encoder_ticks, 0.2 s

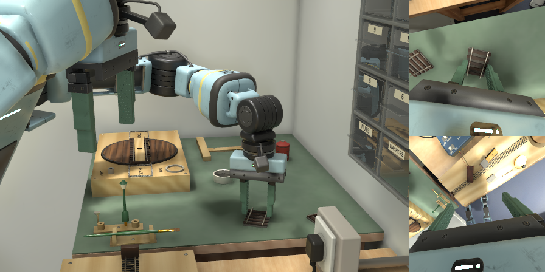R joints 136 24 -66 102 -68 115 -94, 422 -95 1119, 0 0 -100, 0 -100 0, 110. L joints 116 51 -93 91 87 -83 130, 558 313 826, 1 -1 -100, -100 1 -1, 42. Torso joints 360. Base. Camera 700 -684 1316, -24 92 -31, 97 25 0
3592,2326,1294,3208,1273,3360,973,110,3363,2624,994,3085,3034,1102,3527,42,360,0,0,2048

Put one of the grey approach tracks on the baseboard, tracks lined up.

3590,2327,1293,3210,1272,3358,973,110,3365,2622,976,3082,3036,1119,3527,42,361,0,0,2048
